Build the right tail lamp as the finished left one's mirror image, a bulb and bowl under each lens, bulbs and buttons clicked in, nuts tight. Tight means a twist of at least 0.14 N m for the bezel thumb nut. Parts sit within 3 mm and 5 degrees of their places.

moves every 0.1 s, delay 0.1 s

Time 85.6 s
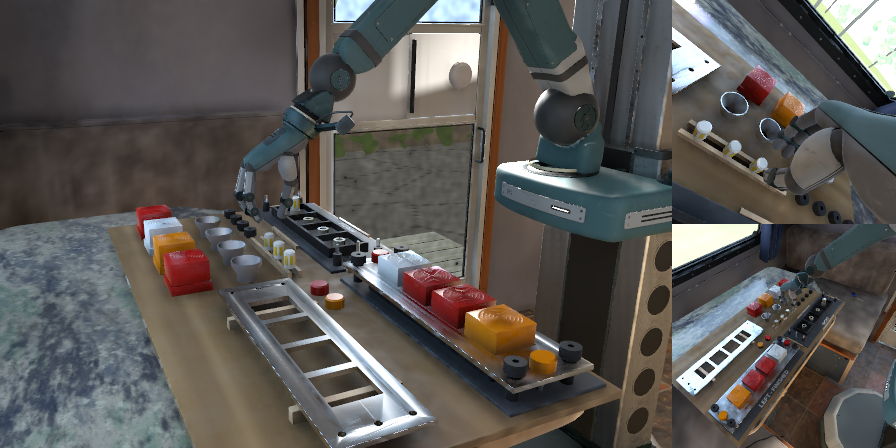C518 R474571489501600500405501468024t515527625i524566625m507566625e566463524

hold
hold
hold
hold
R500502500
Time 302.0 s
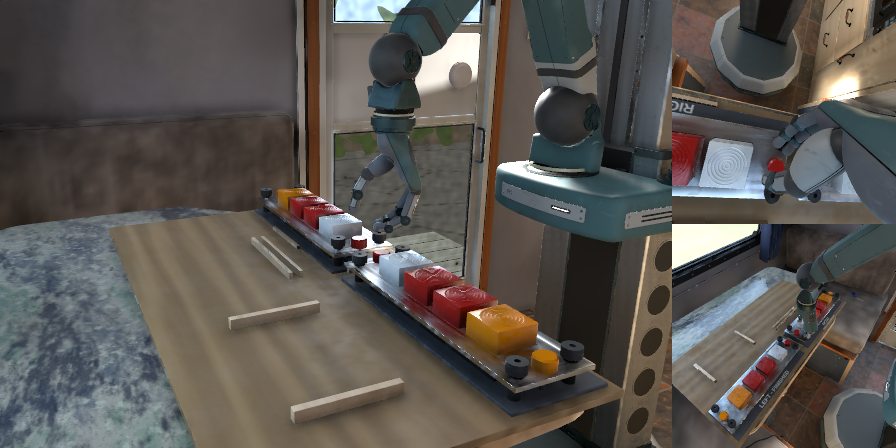C518 R513568482440580499580560501032t515523624i524571626m507571625e581458519

R500499497500464500500
R500500498
R500500499500497500500
hold
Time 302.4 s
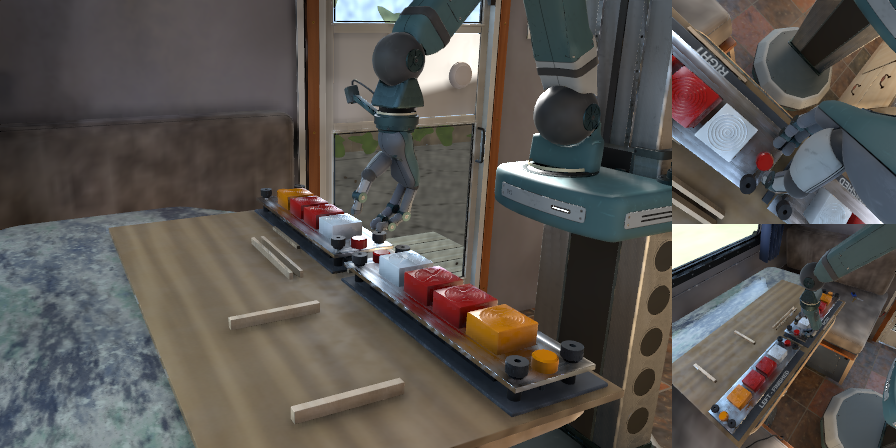C518 R514568480446580474572560534032t515523624i524571626m507571625e582457521

hold
R499506500
R499511501500505500500
R499509503500524500500
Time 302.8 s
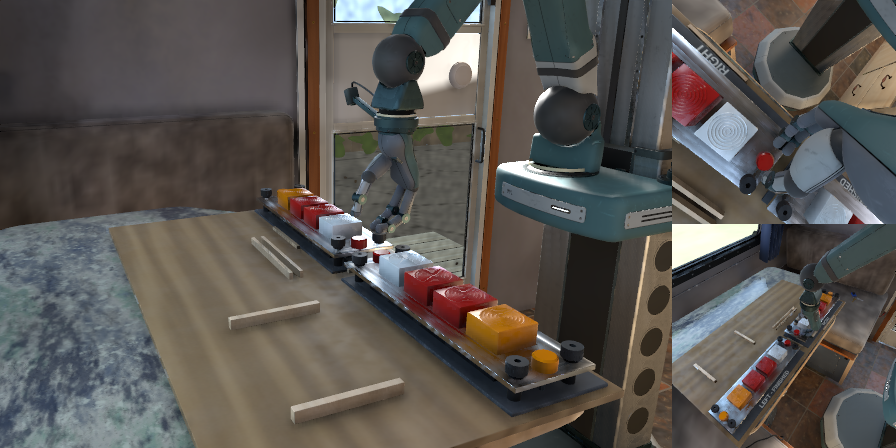C518 R513569479446580474572560534032t515523624i524570626m507570625e582457520

R498505504500546500500
R498504505500558500500m500503502
R499504505500561500500i501505500m500504502
R500504505500561500500i501506500m499505502
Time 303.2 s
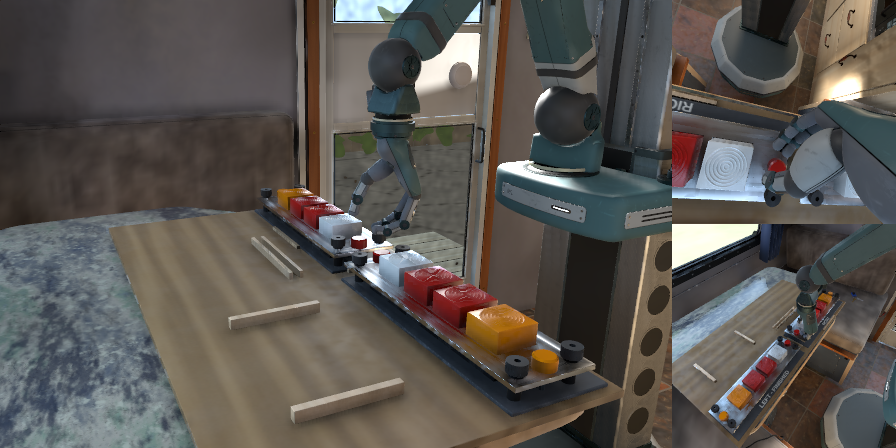C518 R513570483441580511579560486029t515523624i523567625m507567624e580458518

R501504505500561500500
R503504505500561500500i501506501m500506502
R504504504500561500500i501506502m500507503
R504504503500562500500i501507502m500508503
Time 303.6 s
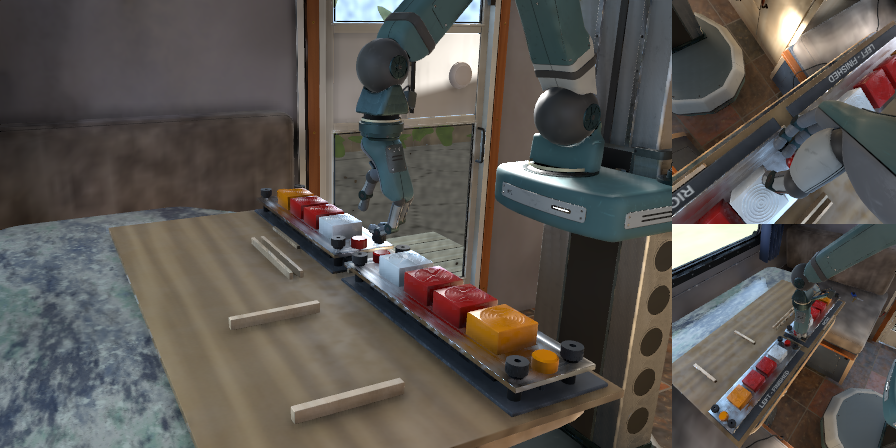C518 R516570486469580552541560431029t515524624i524568624m506567624e577460517

R505504502500562500500
R505505501500561500500i501508501
R505505500500560500500m500509502
R505505499500561500500i501509502m500509503
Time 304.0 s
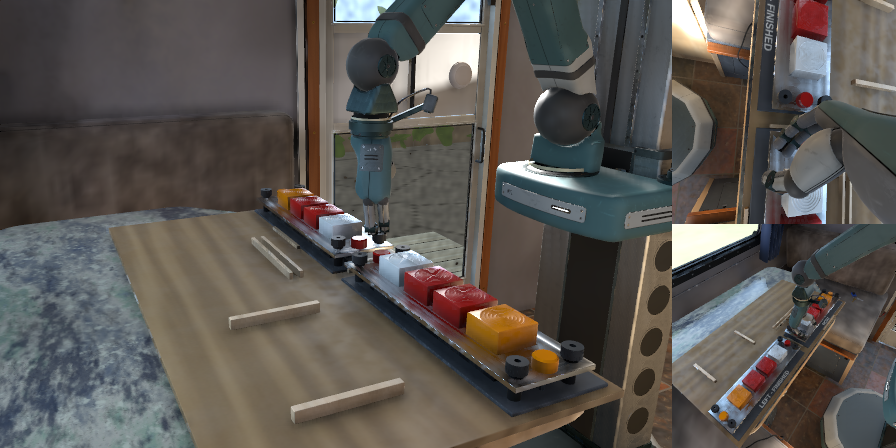C518 R519570486513580559483560422029t515524624i523568625m506568625e575460518

R505505498500561499500
R504505497500561499500m501510503
R504505496500561499500i502510501
R503505495500561499500m501511502
